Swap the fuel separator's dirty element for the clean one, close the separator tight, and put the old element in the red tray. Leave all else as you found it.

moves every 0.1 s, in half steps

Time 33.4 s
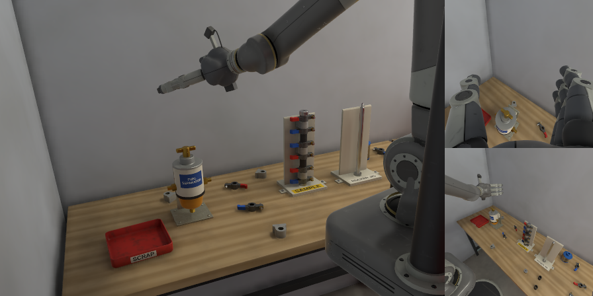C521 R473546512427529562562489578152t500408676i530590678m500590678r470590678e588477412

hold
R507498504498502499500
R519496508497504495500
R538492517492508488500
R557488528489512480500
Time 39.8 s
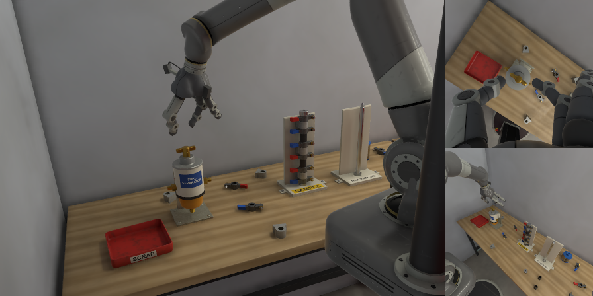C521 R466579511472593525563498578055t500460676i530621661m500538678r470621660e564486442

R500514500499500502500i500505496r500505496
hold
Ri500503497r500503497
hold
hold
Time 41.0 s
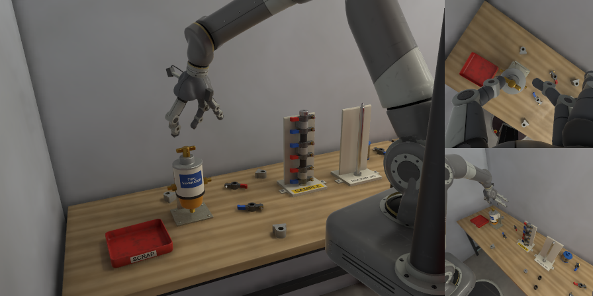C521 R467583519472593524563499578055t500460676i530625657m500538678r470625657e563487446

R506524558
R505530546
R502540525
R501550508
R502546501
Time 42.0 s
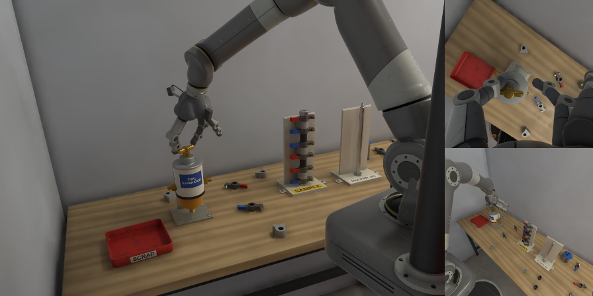C521 R466596517471593524563499578055t500460676i530625657m500539678r470625657e559491450

R537498458t500499500
R552500473
R557500499t500499500
R554498523
R539500544
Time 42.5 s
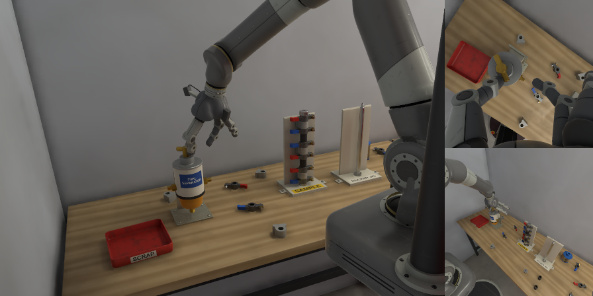C521 R479596515471593524563499578058t500457676i530625657m500539678r470625657e567486444

R520500557e505510534
R494500559t500503499e493520542
R471500552
R450500531t500503499
R441498507
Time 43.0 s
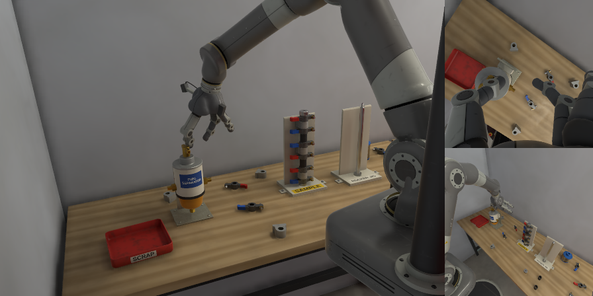C521 R473596528472593523563500578055t500461675i530625657m500539678r470625657e563491453

R446498483
R456500462
R473500448t500498501
R496500441
R524500447t500497501
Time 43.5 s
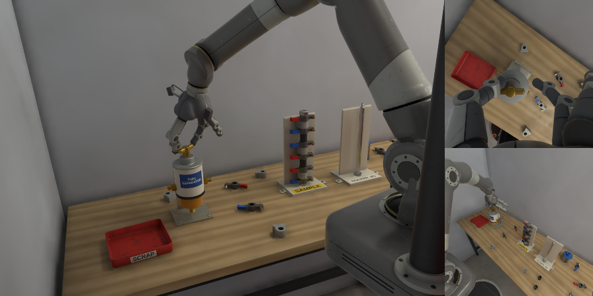C521 R466596516471593524563499578055t500461675i530625657m500539678r470625657e559491450

R545500460t500497501
R556500484
R557500507
R549500532
R534498550
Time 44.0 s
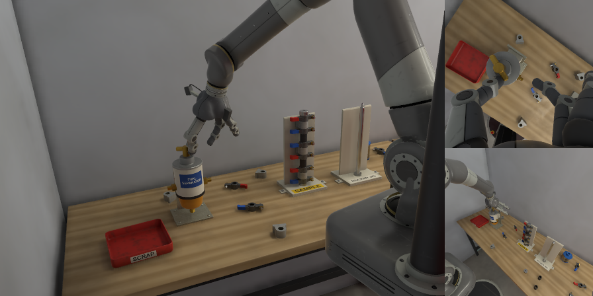C521 R480596517471593524563499578059t500456677i530625657m500539678r470625657e567486444

R509500558t500502500
R483500557t500503499
R461500543t500504499
R448500524
R443500499
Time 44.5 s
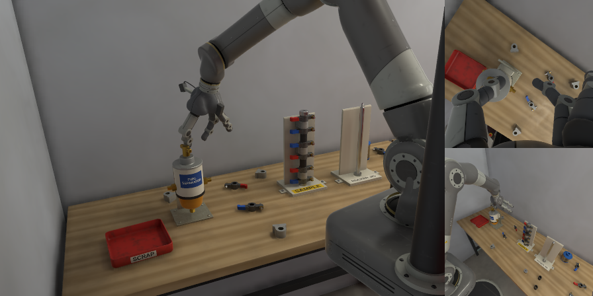C521 R472596528472593523563499578054t500461675i530625657m500539678r470625657e562491453

R447498476
R463500455
R483500443t500498501
R510500443t500497501
R532500451
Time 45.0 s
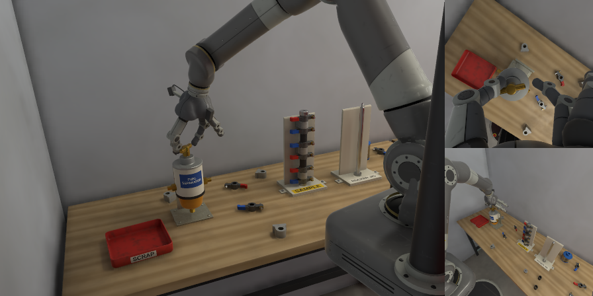C521 R467596515471593524563499578055t500461676i530625657m500539678r470625657e559490448

R547498469t500497500
R558498491
R555500519
R545500539e523498517
R522500554t500502500
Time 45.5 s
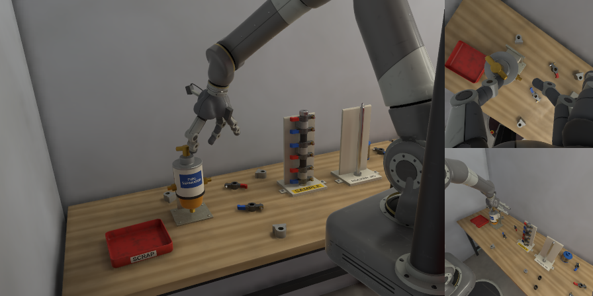C521 R480596518471593524563499578059t500456676i530625657m500539678r470625657e567486444

R499500560t500503500
R473500550t500504500
R455500537
R446500514t500503500
R443500490
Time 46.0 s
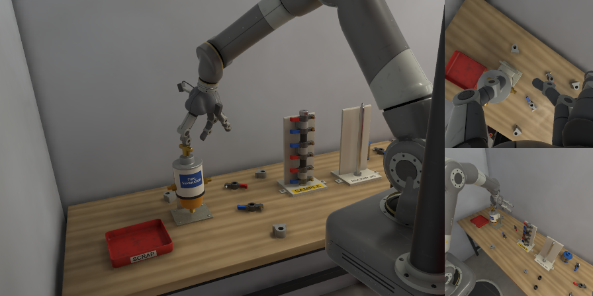C521 R471596527472593523563500578054t500461676i530625657m500539678r470625657e562491453

R452498467
R469500450t500498500
R496500441
R517498443t500497500
R538498462
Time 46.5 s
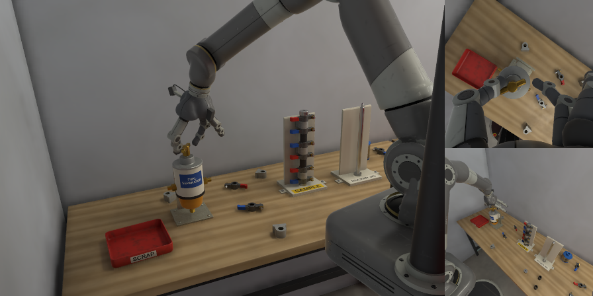C521 R468595514471593524563499578055t500460676i530625657m500539678r470625657e560489447

R548500478
R533500492
R513500498
hold
hold
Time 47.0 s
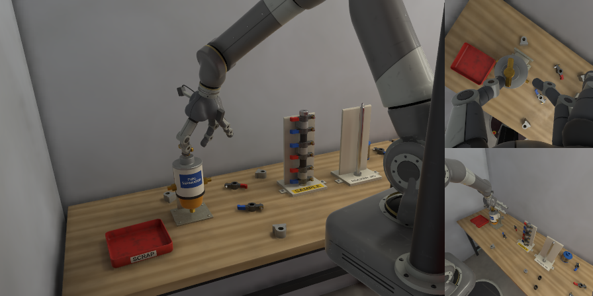C521 R474595512471593524563499578056t500460676i530625657m500539678r470625657e565486443

R486498498500504500500
R471498496500512500500t500504500m500496500
R467500495500514500500t500512500m500488500
R471500494500512500500m500488500
R484498497500508500500t500506499i500498502m500491498r500498502
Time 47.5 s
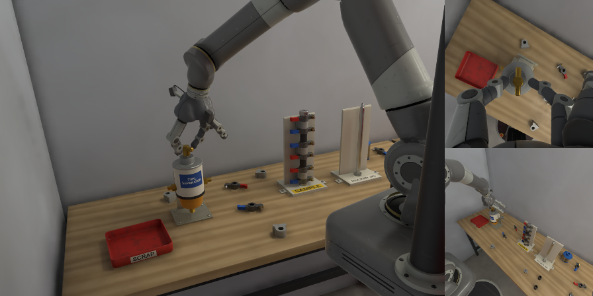C521 R467595511474593526570500572039t500467676i530625657m500530678r470625657e560488443

Rt500502500i500501500m500498500r500501500
R500500500t500506499i500499501m500492498r500499501
Rt500513496i500495504m500482494r500495504
Rt500506501i500500499m500495501r500500499
Rt500504501i500503497m500504502r500503497
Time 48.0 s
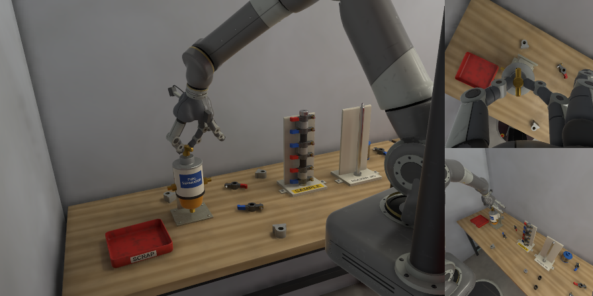C521 R467595511474593527570499571020t500476675i530618662m500519676r470618662e559488443

Rt500504499i500505496m500493498r500505496
Rt500514494i500501499m500476490r500501499
Rt500524489i500496503m500462481r500496503
Ri500492506m500466483r500492506
Rt500523490i500493505r500493505
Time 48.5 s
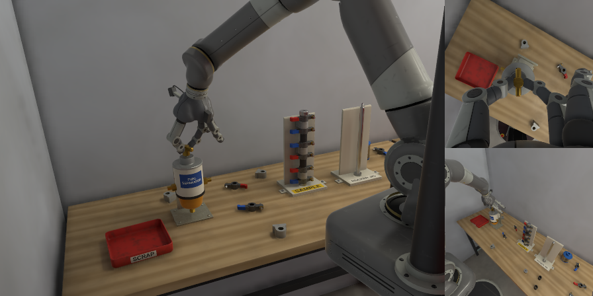C521 R467595511474593527570499571015t500479674i530611668m500517676r470611668e559488443

Ri500496503r500496503
hold
Ri500501499m500466483r500501499
R500496500
R500484500
